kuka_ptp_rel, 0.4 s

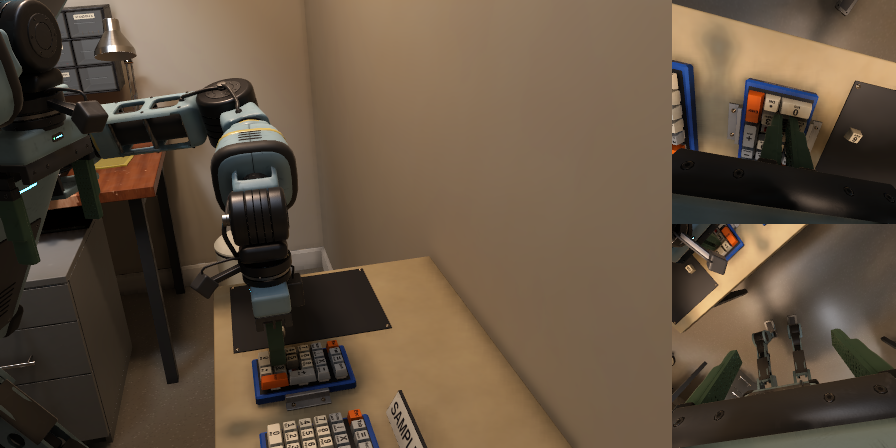R joints 150 32 -81 118 -56 99 -89, 349 -101 283, 0 0 -100, 0 -100 0, 110. L joints 128 13 -106 85 -82 76 -88, 537 28 40, 1 -1 -100, -38 92 -1, 7. Torso joints 349. Base. Camera 801 -652 546, -22 89 -40, 98 21 -6

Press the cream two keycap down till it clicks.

R: PTP_REL {A1 0.20, A2 -0.11, A3 0.11, A4 0.41, A5 0.20, A6 -0.16, A7 0.51}
L: PTP_REL {A1 2.11, A2 2.27, A3 1.22, A4 1.29, A5 4.06, A6 1.65, A7 -2.35}
L: GRIP(22.6)
